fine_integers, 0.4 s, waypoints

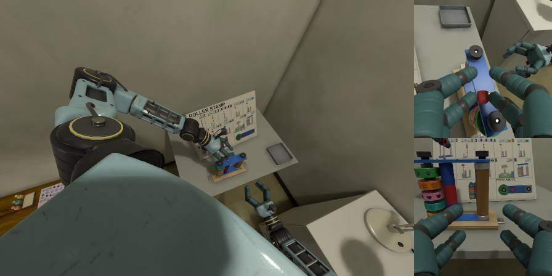R 370 -30 86, 50 86 -5, 86 -51 0, 46, tips 19 -31 131, 19 31 131, -19 31 131, -19 -31 131. L 382 145 213, 38 -65 -66, -72 -65 23, 13, tips 19 15 131, 19 -14 131, -19 -15 131, -19 15 131. Base. Head 39 58. Camera 106 45 788, 41 34 -85, 63 -77 0
36951,-2988,8634,-16317,-9351,-15554,4584,1871,-3098,13127,1857,3106,13070,-1857,3069,13054,-1857,-3079,13071,38206,14522,21267,23011,-8807,8705,1283,1858,1481,13099,1857,-1422,13083,-1857,-1489,13102,-1857,1473,13117,0,0,0,6876,10115

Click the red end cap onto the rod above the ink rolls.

36924,-2996,8633,-16320,-9359,-15548,4654,1870,-3094,13131,1857,3066,13075,-1857,3097,13056,-1857,-3113,13076,37764,13546,21831,23559,-12834,6500,1259,1858,1458,13099,1857,-1463,13059,-1857,-1190,13001,-1857,1193,13029,3,-2,-2,6851,10116
